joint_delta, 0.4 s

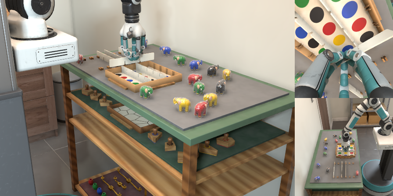R joints -14 28 119 0 32 -73, 506 110 90, 2 1 -100, 5 100 1, 9, tips 0 -9 146, 11 -3 147, 8 12 147, -7 12 147, -10 -3 148. Torso joints 679. Base. Camera -309 -1164 522, 53 76 -38, 82 -57 0

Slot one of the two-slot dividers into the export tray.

R507507499492493470491t500503498i496503497m497495498r503494497l505505497 B500500500
